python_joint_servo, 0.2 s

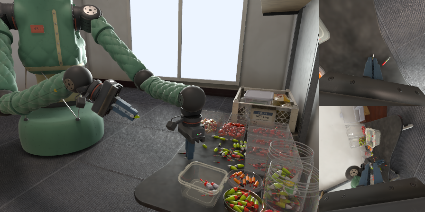R joints 42 -4 -40 76 37 -52 72, 918 290 456, 50 71 -50, -23 -45 -86, 10. L joints 44 26 -19 57 32 -97 91, 942 483 285, 0 -1 -100, -100 0 0, 2. Torso joints 246. Camera 1546 153 684, -90 32 -30, 34 94 -1
right.servo_j([0.735, -0.077, -0.699, 1.333, 0.647, -0.905, 1.263])
right.gripper.move(0.010)
left.servo_j([0.773, 0.455, -0.332, 1.003, 0.563, -1.687, 1.581])
left.gripper.move(0.002)
torso.move(0.246)

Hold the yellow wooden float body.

right.gripper.move(0.000)
left.servo_j([0.771, 0.453, -0.331, 1.001, 0.562, -1.681, 1.582])
left.gripper.move(0.000)
